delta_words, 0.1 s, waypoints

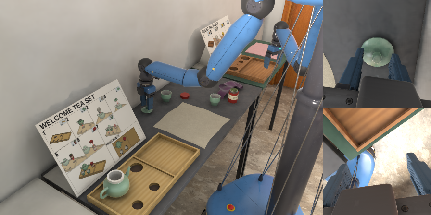R 669 742 1666, 0 100 4, 86 -2 51, 94. L -72 825 1324, 0 100 0, -66 0 76, 44. Base. Camera 863, 0 54 84, 100 -1 0

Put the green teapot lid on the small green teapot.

R down 1 L down 6 tipaway 0 B500500500
